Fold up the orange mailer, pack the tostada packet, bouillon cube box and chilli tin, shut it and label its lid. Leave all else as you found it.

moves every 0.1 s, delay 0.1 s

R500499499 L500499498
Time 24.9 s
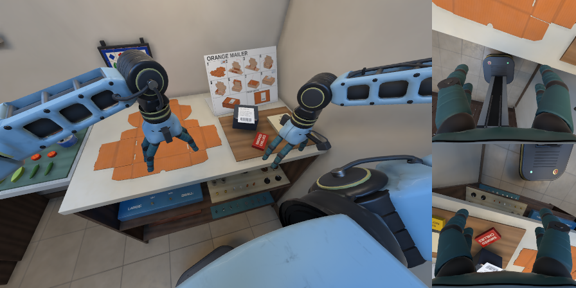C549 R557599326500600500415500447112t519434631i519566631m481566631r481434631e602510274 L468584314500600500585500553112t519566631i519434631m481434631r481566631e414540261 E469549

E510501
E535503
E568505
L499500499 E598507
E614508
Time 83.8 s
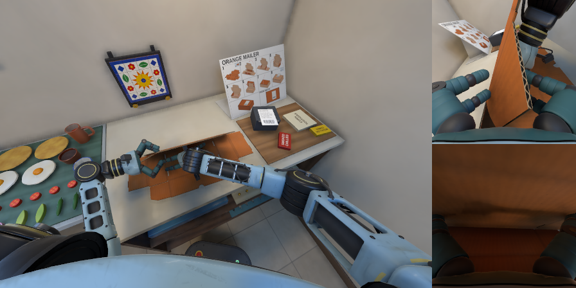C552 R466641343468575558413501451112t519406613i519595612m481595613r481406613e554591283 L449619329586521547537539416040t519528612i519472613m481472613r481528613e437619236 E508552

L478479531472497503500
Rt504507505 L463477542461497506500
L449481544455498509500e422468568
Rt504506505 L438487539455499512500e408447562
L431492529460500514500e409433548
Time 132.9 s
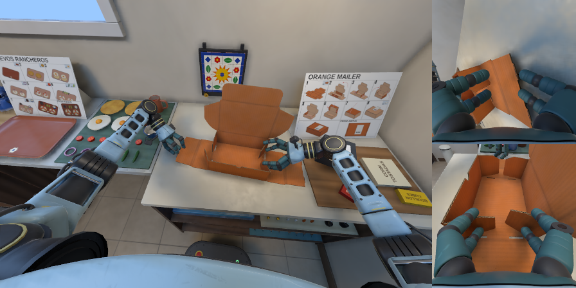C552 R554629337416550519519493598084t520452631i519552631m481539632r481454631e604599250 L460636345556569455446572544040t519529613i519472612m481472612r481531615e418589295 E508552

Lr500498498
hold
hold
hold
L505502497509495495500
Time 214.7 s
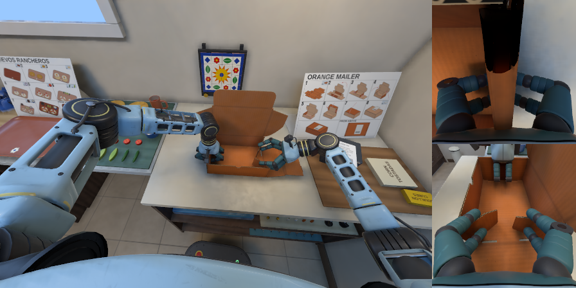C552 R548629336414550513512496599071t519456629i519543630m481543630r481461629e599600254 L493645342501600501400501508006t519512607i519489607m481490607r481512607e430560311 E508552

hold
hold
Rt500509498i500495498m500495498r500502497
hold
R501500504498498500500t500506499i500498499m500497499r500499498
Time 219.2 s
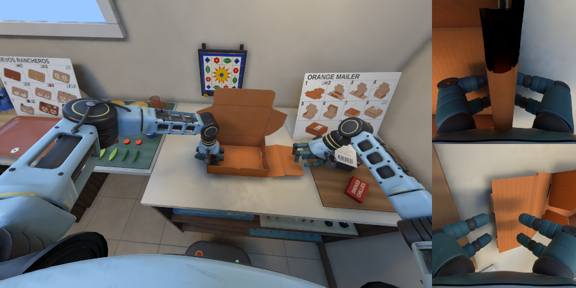C552 R587636335456590503411456509040t518472613i519528613m481528613r481472613e610586257 L493646342501600501400501508006t519512607i519489607m481490607r481512607e430560311 E508552

R499512501
hold
hold
hold
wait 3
R499501502
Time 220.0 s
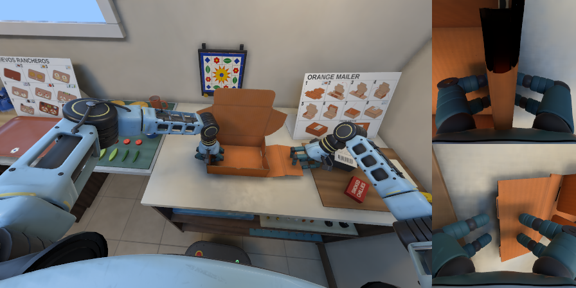C552 R587641335458591503410457506040t518472613i519528613m481528613r481472613e609588257 L493646342501600501400501508006t519512607i519489607m481490607r481512607e430560311 E508552

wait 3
R494500502500500503500
R489500502501500506500
R484498502501500510500
R481494502501500512500
R483485502501500513500
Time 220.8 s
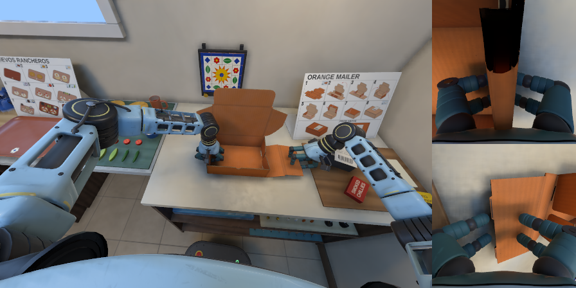C552 R584641335453588503412453506040t518472613i519528613m481528613r481472613e609589257 L493646342501600501400501508006t519512607i519489607m481490607r481512607e430560311 E508552

R486476502501500512500
R488469502501500512500
R487464502500500512500
R484462502500500512500
R480460503500500512500
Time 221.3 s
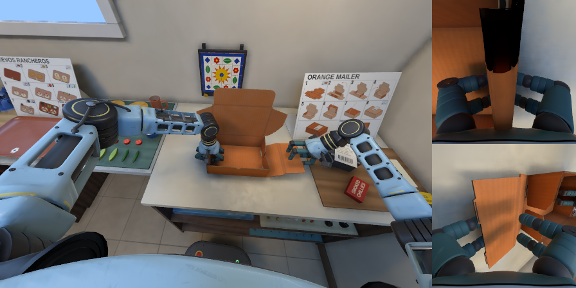C552 R578631335439579505421438505040t518472613i519528613m481528613r481472613e609589257 L493646342501600501400501508006t519512607i519489607m481490607r481512607e430560311 E508552

R474460503501500512500
R468461503501499513500
R462463503501499514500
R458466504501499515500t500500499
R455472505501500515500
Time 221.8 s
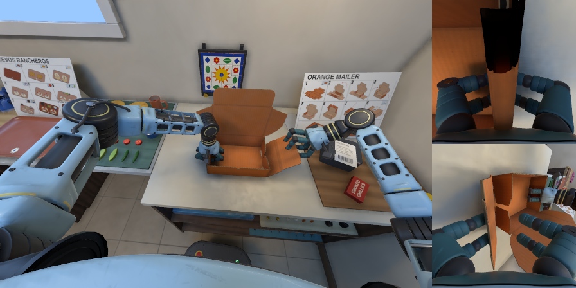C552 R567615336426567505433426504041t518472613i519528612m481528613r481471613e608589258 L493646342501600501400501508006t519512607i519489607m481490607r481512607e430560311 E508552

R455478505501500514500
R461485504500500512500
R470492503500500510500e492507502
R475496503500500509500
R476500503501500509500r500501499
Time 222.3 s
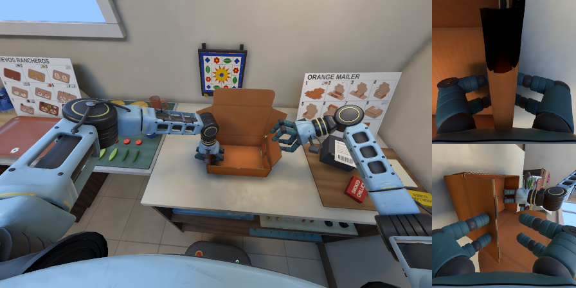C552 R551606337416553506447415504040t518472612i519528612m481528613r481471613e603592260 L493646342501600501400501508006t519512607i519489607m481490607r481512607e430560311 E508552

R476504503501500509500
R478507502501500509500
R484507502
Rt500499501
hold
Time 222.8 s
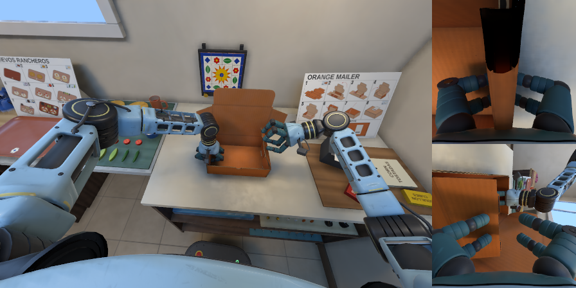C552 R543607338410544506456410503040t518472612i519528612m481528613r481472612e600596260 L493646342501600501400501508006t519512607i519489607m481490607r481512607e430560311 E508552

Rr500499501
R498501501
hold
R499502501
R500509501
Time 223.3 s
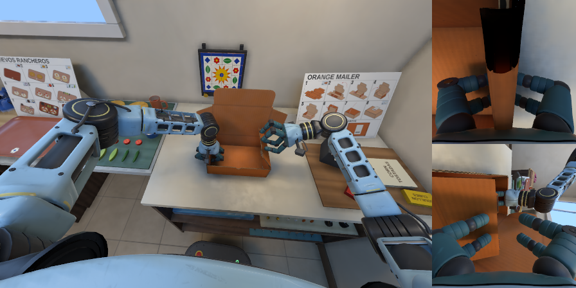C552 R541607338410542506458409503041t518472613i519528612m481528613r481471613e599597260 L493646342501600501400501508006t519512607i519489607m481490607r481512607e430560311 E508552

R502516501
R508521500
R513523500
R516521500
R517521500r500499500
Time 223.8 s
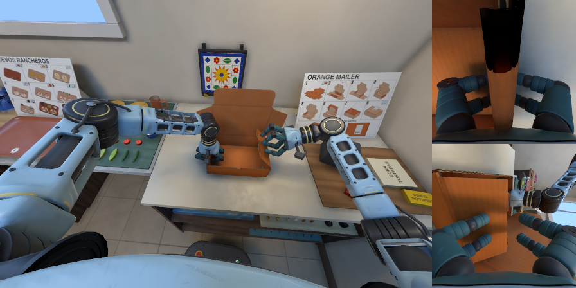C552 R544612338409542506458409502040t518473612i519528612m481528613r481472612e599597259 L493646342501600501400501508006t519512607i519489607m481490607r481512607e430560311 E508552

R516523500t500498501
R514527500499500499500t500497501
R507528501499500491500r500498501
R499525501498500480500
R494519502498500466500t501500500
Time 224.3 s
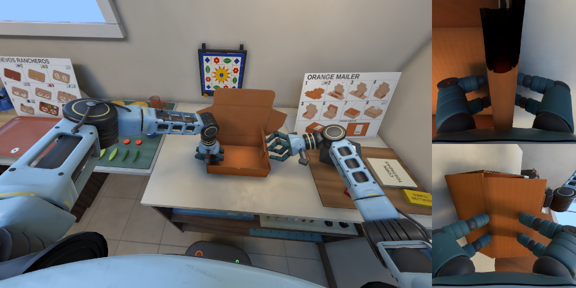C552 R550621337410544506456410503041t518471613i519528612m481528613r481472612e599598258 L493646342501600501400501508006t519512607i519489607m481490607r481512607e430560311 E508552

R492515502497500456500t500501500
R492514502496500450500
R493514502496500447500
R495514502497501450500
R497514502497501455500
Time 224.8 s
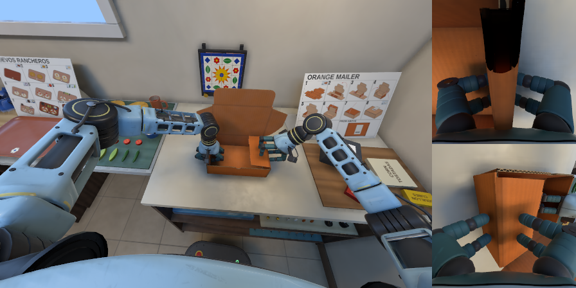C552 R548629337448585503415448505040t519472613i519528612m481528612r481471613e601592264 L493646342501600501400501508006t519512607i519489607m481490607r481512607e430560311 E508552

R499518502498501462500
R500522502498500469500
R500527502499500480500
R500528502499500489500t500502497r500503497
R501523501t500508496r500509496
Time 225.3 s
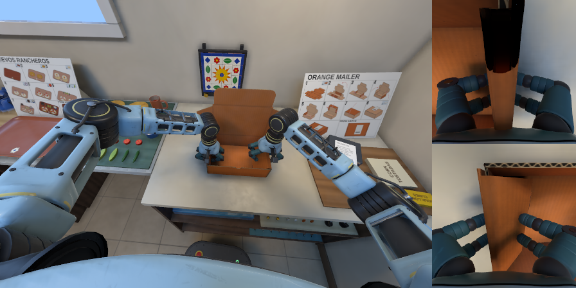C552 R549637337495600500400495507040t518472613i519528612m481528613r481471613e594589274 L493646342501600501400501508006t519512607i519489607m481490607r481512607e431560311 E508552

R502515501500500498500t500508497r500509497
R502509500t500499500i500499500r500504499
R501505500t500503498i500488495m500488495r500506497
R501503500t500509494i500479488m500478488r500514491
R503501501t500515490i500475483m500474483r500521485
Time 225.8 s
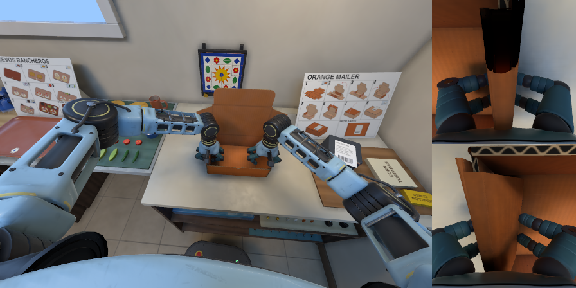C552 R550643337500600500400500507034t518476610i519526612m481527612r481478610e592590274 L493646342501600501400501508006t519512607i519489607m481490607r481512607e430560311 E508552

R503499501t500511492i500483489m500483489
R503498501t500508494i500488493m500488493r500516488
R501497501t500505496i500496500m500496499r500511493
R501497501t500512492i500493498m500493497r500516489
Ri500494498m500494497r500516490
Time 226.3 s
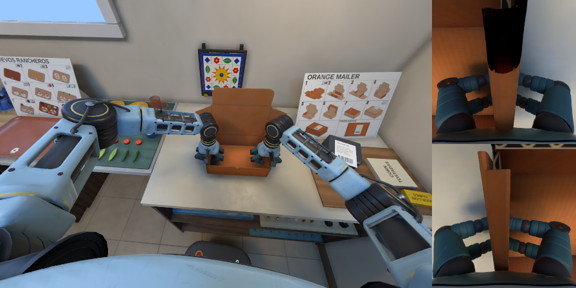C552 R552643337500600500400500507006t518486606i519508603m481508603r481488604e593590273 L493646342501600501400501508006t519512607i519489607m481490607r481512607e430560311 E508552

R502498500t500509494m500494497r500514491
R501498501t500506496i500496498m500496498r500511492
R500498501t500504497i500497500m500497499r500508494
Rt500503498i500499501m500499500r500507495
Ri500500501m500500501r500506496
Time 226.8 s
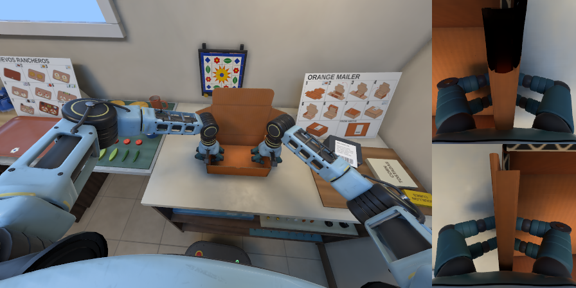C552 R553642337500600500400500507004t519490606i519510605m481510606r481490606e594590273 L493646342502600501400501508006t519512607i519489607m481490607r481511607e430560311 E508552

Rt500502498i500500501m500501501r500505496
Ri500501501m500501501
Rt500501499r500504496
Rm500501501
E498500
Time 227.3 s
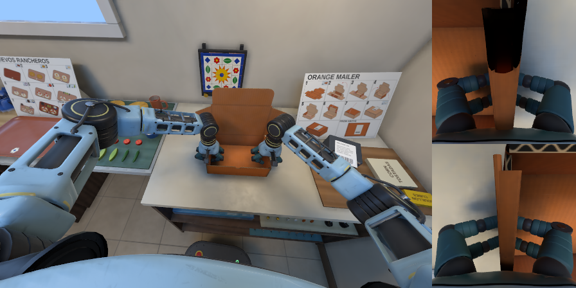C552 R553642337499600500400499507006t519490606i519512607m481512607r481490607e594589273 L493646342501600501400501508006t519512607i519489607m481490607r481511607e430560311 E508552

Rt500502499i500498500m500498500r500505496 E481500
Rt500503499i500497500r500506496 E453500
E423500
E407500
E412500
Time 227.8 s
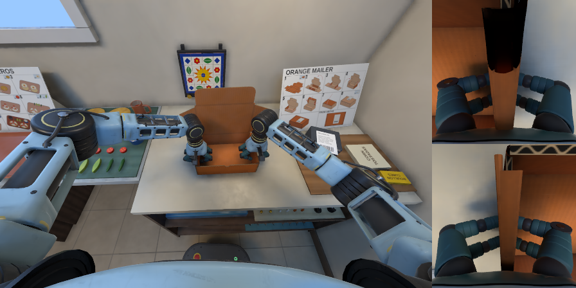C552 R535642344499600500400499491006t519490606i519512608m481512608r481491606e586589288 L475646339501600501400501492006t519512607i519489607m481490607r481511607e418560298 E499552

E437500
hold
hold
hold
hold
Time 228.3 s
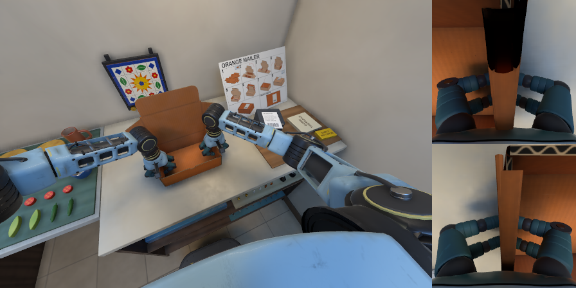C552 R497642349500600500408499460005t519490606i519512608m481512608r481491607e563589312 L442646326501600501408501461006t519512607i519489607m481490607r481511607e400560269 E480552

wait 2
Rr500505496 L501505497499499501500
Rt500501500i500499500m500499500r500502499 L502498497i500501500m500501500r500499500
R499497500t500499500i500501500m500501500r500499500 L502494497499499501500t500501500i500499500m500499500r500501500
R499493499t500497500i500503500m500503500r500497500 L502491497t500503500i500497500m500497500r500503500
R500489497t500496500i500505500m500505500r500496500 L502487497t500505500i500495500m500495500r500504500
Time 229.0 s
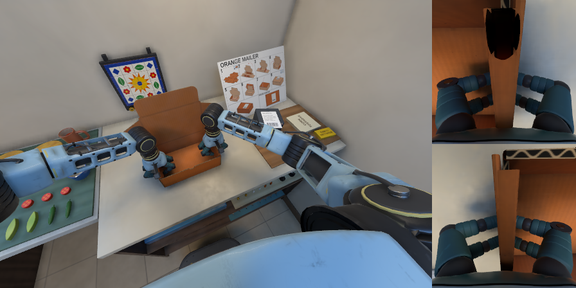C552 R497642349500600499409499459006t519490607i519512608m481513609r481490607e564589311 L442645324501600500409501460007t519512607i519489608m481489608r481512608e400559267 E480552

R501485497t500490500i500509500m500509500r500490500 L502484497t500509500i500490500m500491500r500509500
R501480498t500490501m500507500r500490501 L501478498t500507501i500492501m500492501r500509500
R501474499t500493501 L500470499m500494501r500506501e496484498
R500464500t500498501i500502500r500496501 L499458500t500502501m500496501e495477498
R501453499t500500501i500501501 L498446498
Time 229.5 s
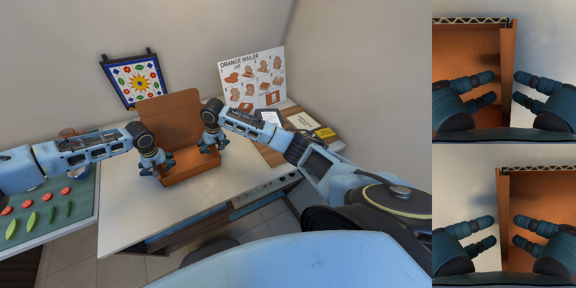C552 R497635348500600500409500459026t519478608i519521608m481521609r481480608e564588312 L442638324500600501409500459026t519521608i519479608m481480608r481522608e399555266 E480552

R506444499t500500501e504475513 L489435494501505499500
R514441498r500500501e514464515 L478429488502511497500i500499500
R525451498e526462511 L459435480504522494500
R533465497e534464506 L444446473506531492500
R534478497e533474500 L435456469508536490500
